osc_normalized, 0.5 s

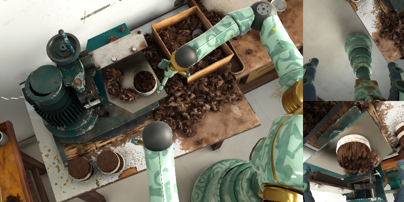R 463 -186 288, 46 9 -88, -18 98 0, 83, tips 0 -58 91, 0 57 92. L 357 104 466, 0 0 -100, 0 -100 0, 83, tips 0 50 96, 0 -49 97. Camera 264 283 1341, 17 -33 -93, -94 -33 -6

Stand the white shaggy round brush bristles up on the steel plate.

[-0.366, -0.070, 0.139, 0.000, 0.000, 0.000, -1.00, 0.000, 0.000, 0.000, 0.000, 0.000, 0.000, -0.003, -0.002, 0.001, 0.000, 0.000, 0.000, -1.00, 0.000, 0.000, 0.000, 0.000, 0.000, 0.000]
